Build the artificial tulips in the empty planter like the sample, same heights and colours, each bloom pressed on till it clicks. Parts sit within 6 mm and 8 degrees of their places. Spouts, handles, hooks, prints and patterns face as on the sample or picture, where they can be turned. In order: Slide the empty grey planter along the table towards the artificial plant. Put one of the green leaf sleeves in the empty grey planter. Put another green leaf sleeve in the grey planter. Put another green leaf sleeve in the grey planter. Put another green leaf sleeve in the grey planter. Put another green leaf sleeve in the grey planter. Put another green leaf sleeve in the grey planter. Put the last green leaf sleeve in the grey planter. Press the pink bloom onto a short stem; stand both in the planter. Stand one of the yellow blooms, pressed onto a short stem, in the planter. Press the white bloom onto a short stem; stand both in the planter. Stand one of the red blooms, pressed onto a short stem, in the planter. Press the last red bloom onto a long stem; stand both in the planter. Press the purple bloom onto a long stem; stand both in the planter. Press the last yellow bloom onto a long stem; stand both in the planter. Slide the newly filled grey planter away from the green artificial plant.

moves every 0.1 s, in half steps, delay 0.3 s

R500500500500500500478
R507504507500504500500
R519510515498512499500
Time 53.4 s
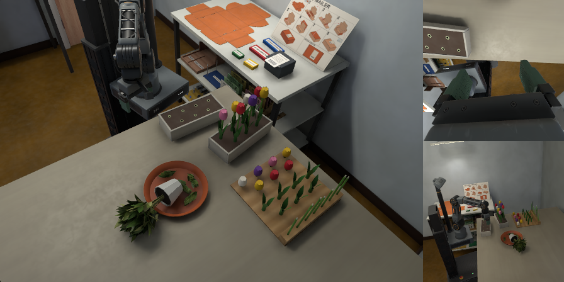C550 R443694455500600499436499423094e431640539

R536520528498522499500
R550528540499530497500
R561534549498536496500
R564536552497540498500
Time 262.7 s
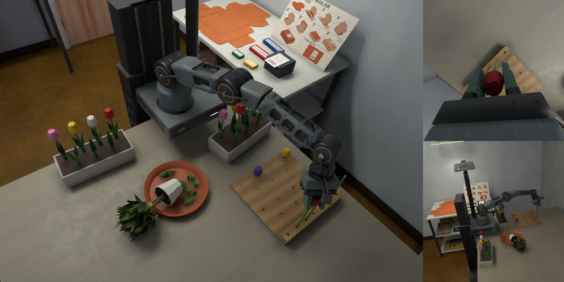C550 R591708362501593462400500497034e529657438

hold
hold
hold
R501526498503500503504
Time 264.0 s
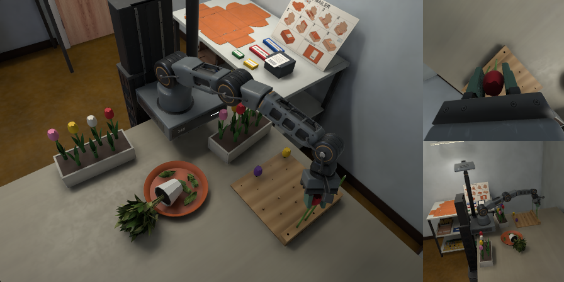C550 R591705362501593463400500497034e529657438

R432468521500506500500
R415476525500508500500
R400480527502510501500
R392482531502510501500
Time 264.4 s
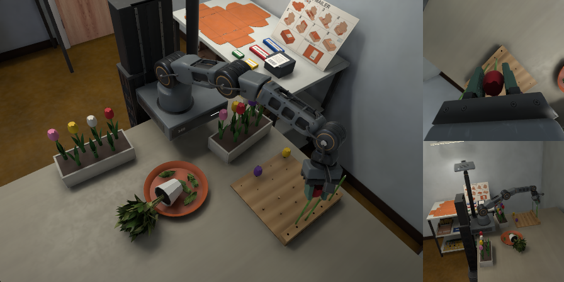C550 R587694363501593462400500498034e525647440

R388482533502510501500
R388482533502510501500
R389484531502510501500
R389486531502510501500
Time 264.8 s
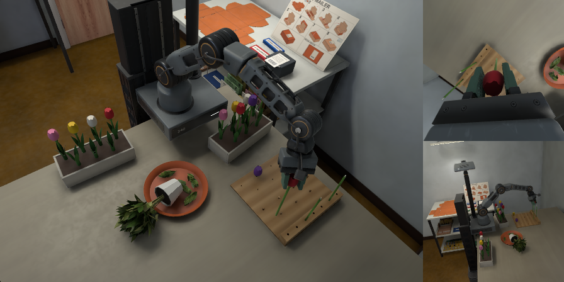C550 R570690368499593462400500503034e512626448

R389486531502510501500
R387486530502510501500
R389486528502510501500
R389484528502510501500
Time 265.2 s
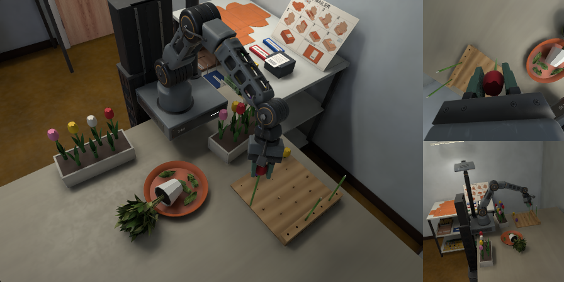C550 R544686375496593463401500511034e497613458

R389484528502510501500
R387486530502510501500
R389486528502510501500
R389486528502510501500
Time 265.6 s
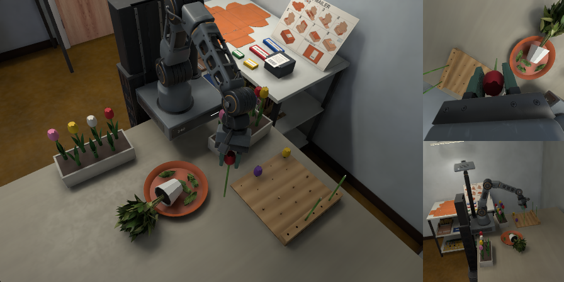C550 R521682382494593463402500518034e485606469

R387484530500510500500
R389484528500510500500
R389484528500510503500
R387486527500510503500
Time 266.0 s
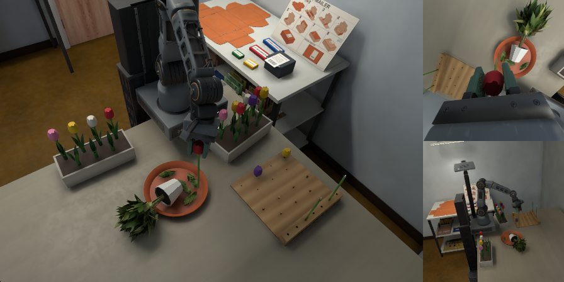C550 R497679388491593464403500525034e477603481

R389486528502510501500
R389484528502510501500
R387484527502510501500
R387484527500510500500
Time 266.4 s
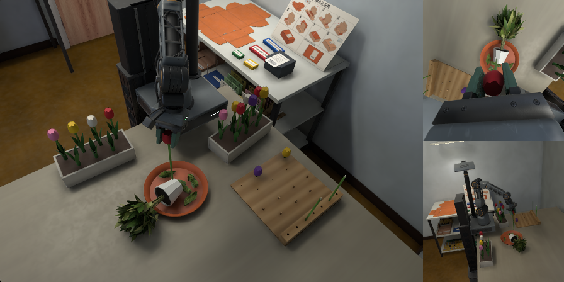C550 R474676395489593464405500531034e474603492

R387484527500510500500
R386484528502510501500
R386486528502510501500
R387486527502510501500
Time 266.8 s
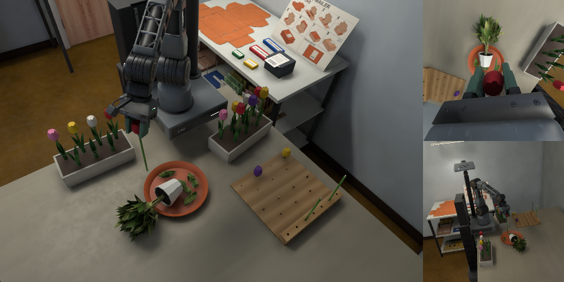C550 R454674400487593465407501537034e476603497

R384484527500510503500
R384484527500510503500
R386486528500510500500
R386486528500510500500
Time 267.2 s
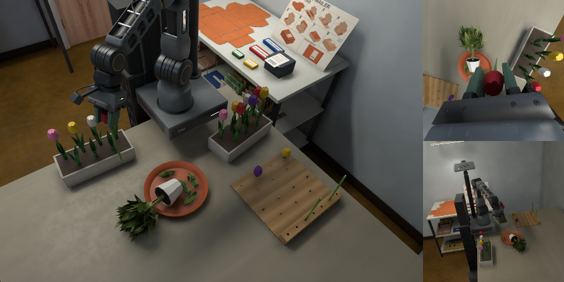C550 R430671406484593466410501544034e477603495

R387486527502508501500
R390486527502508501500
R407488523500508500500
R430490517500506500500
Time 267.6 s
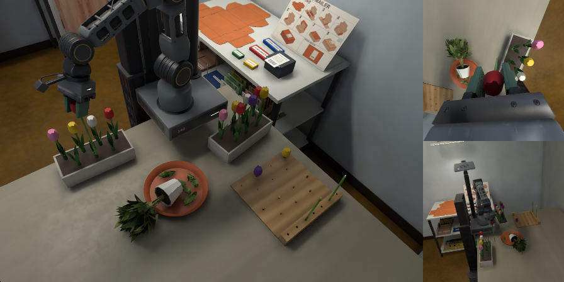C550 R404667414482593468414501551034e473603488

R460494510
hold
hold
hold
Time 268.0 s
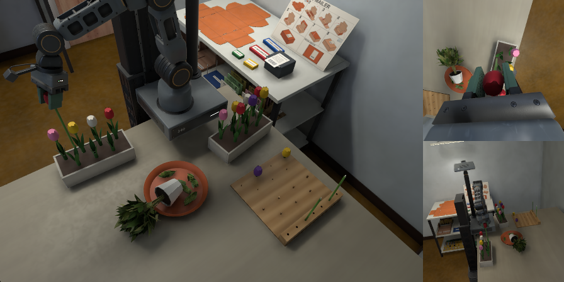C550 R386665419480593469417500555034e464604482

R498500499
hold
hold
hold
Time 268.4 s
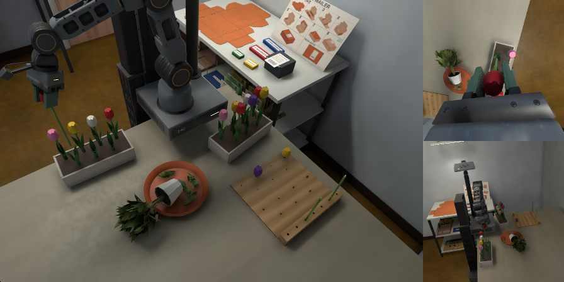C550 R384664419479593469417500555034e463604481

R500518500
R500536500
R500552500
R500558503
